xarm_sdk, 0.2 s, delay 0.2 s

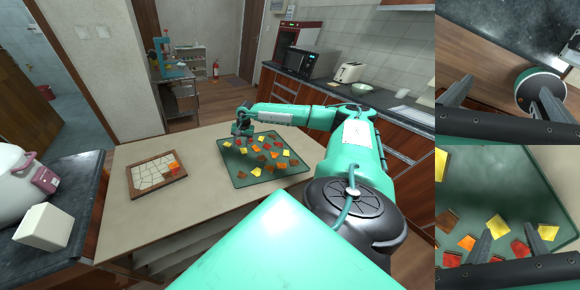R 516 -515 894, 0 0 -100, 78 63 0, 53. L 498 464 1057, 0 0 -100, 0 -100 0, 110. Base. Head -37 42. Camera 120 -51 1429, 59 -45 -67, -61 -79 0
right.set_servo_cartesian([515.6, -514.7, 893.9, 180.0, 0.3, 129.0])
right.set_gripper_position(413)
left.set_servo_cartesian([498.0, 463.7, 1057.2, 179.9, 0.1, 0.1])
left.set_gripper_position(850)
base.move(0.0, 0.0, 0.0)
head.move(-37.5, 42.2)

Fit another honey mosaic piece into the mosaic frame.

right.set_servo_cartesian([488.7, -593.9, 882.8, 180.3, 0.3, 159.5])
left.set_servo_cartesian([497.9, 463.8, 1057.1, 179.9, 0.0, 0.1])
base.move(0.0, -0.1, 0.0)
